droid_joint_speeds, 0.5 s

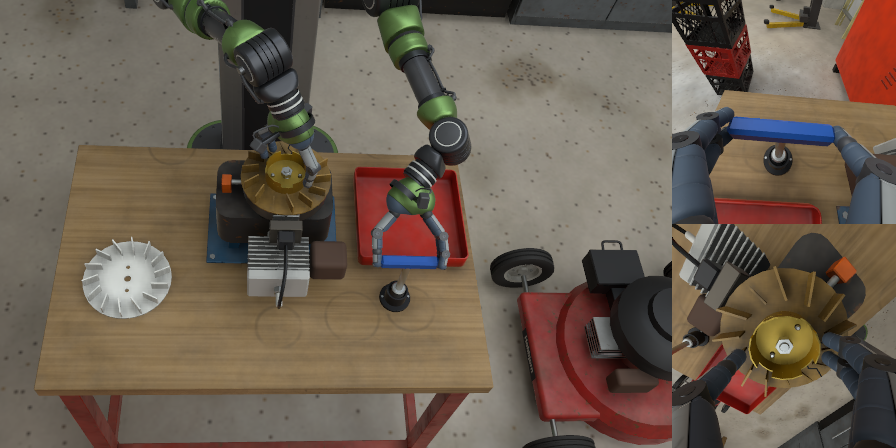R joints -32 6 105 10 -72 165, 481 45 233, 0 0 -100, -69 -72 0, 84, tips 0 -51 146, 12 50 147, -12 50 147. L joints 19 3 80 65 -63 29, 635 276 157, 82 0 -57, 1 -100 0, 104, tips 0 59 145, 12 -62 147, -12 -62 147. Torso joints 757. Base. Camera 1284 -2 1319, -53 10 -84, 3 99 10

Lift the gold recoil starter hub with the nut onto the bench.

[0.00, -0.01, -0.01, 0.00, 0.01, 0.00, 0.33, 0.000, 0.000, 0.000, 0.000, 0.000, 0.000, 0.000, 0.000, 0.000, 0.00, 0.01, -0.08, 0.03, 0.03, -0.06, 0.30, 0.000, 0.000, 0.000, 0.000, 0.000, 0.000, 0.000, 0.000, 0.000, 0.000, 0.000, 0.000, 0.000]
